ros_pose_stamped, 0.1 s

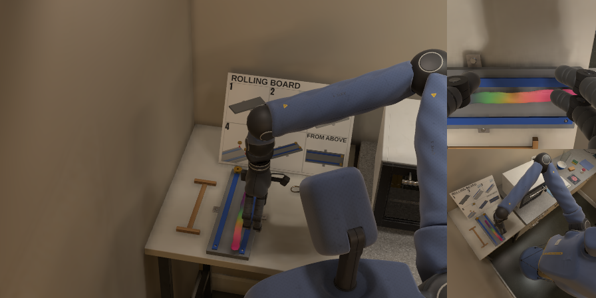R 656 61 91, 0 -1 -100, -92 39 0, 83, tips 0 -59 177, 15 47 178, -15 46 178. Base. Camera -790 327 1527, 77 -9 -63, -12 -99 0
pose: {position: {x: 0.6556, y: 0.0606, z: 0.0910}, orientation: {x: 0.553, y: -0.833, z: 0.002, w: 0.001}}
gripper: {position: 0.0832}
thumb: {thumb_x: 0.0000, thumb_y: -0.0591, thumb_z: 0.1767}
index: {index_x: 0.0152, index_y: 0.0470, index_z: 0.1782}
middle: {middle_x: -0.0152, middle_y: 0.0462, middle_z: 0.1780}
base: {forward: 0.0000, left: 0.0000, turn_left: 0.000}

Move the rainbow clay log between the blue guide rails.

pose: {position: {x: 0.6439, y: 0.0806, z: 0.0869}, orientation: {x: 0.542, y: -0.840, z: -0.002, w: -0.002}}
gripper: {position: 0.0636}
thumb: {thumb_x: 0.0000, thumb_y: -0.0496, thumb_z: 0.1768}
index: {index_x: 0.0152, index_y: 0.0350, index_z: 0.1782}
middle: {middle_x: -0.0152, middle_y: 0.0342, middle_z: 0.1780}
